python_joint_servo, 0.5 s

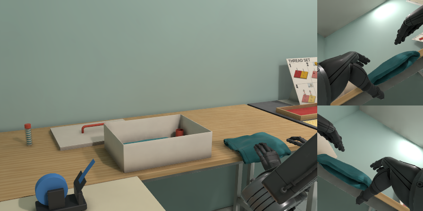R joints 36 33 -88 92 -80 -68 130, 535 -60 7, 91 26 -33, 34 0 94, 81, tips 12 -11 103, 18 89 104, 4 90 105, -11 90 102, -24 88 86. L joints 27 32 -75 92 -88 -60 130, 536 65 4, 91 -26 -33, -34 0 -94, 81, tips 12 11 103, 17 -88 105, 4 -90 106, -11 -90 102, -23 -88 86. Torso joints 649. Base. Camera -341 867 492, 89 -39 -25, -40 -92 0
right.servo_j([0.631, 0.574, -1.533, 1.604, -1.403, -1.193, 2.269])
right.gripper.move(0.081)
right.move_thumb(0.012, -0.011, 0.103)
right.move_index(0.018, 0.089, 0.104)
right.move_middle(0.004, 0.090, 0.105)
right.move_ring(-0.011, 0.090, 0.102)
right.move_little(-0.024, 0.088, 0.086)
left.servo_j([0.476, 0.565, -1.316, 1.600, -1.528, -1.054, 2.268])
left.gripper.move(0.081)
left.move_thumb(0.012, 0.011, 0.103)
left.move_index(0.017, -0.088, 0.105)
left.move_middle(0.004, -0.090, 0.106)
left.move_ring(-0.011, -0.090, 0.102)
left.move_little(-0.023, -0.088, 0.086)
torso.move(0.649)
base.move(0.000, 0.000, 0.000)

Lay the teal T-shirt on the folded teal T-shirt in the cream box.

right.servo_j([0.705, 0.488, -1.496, 1.397, -1.395, -1.095, 2.380])
right.gripper.move(0.080)
right.move_thumb(0.012, -0.010, 0.104)
right.move_index(0.018, 0.088, 0.104)
left.servo_j([0.574, 0.485, -1.289, 1.406, -1.528, -0.971, 2.374])
left.gripper.move(0.080)
left.move_thumb(0.013, 0.011, 0.103)
left.move_index(0.017, -0.089, 0.105)
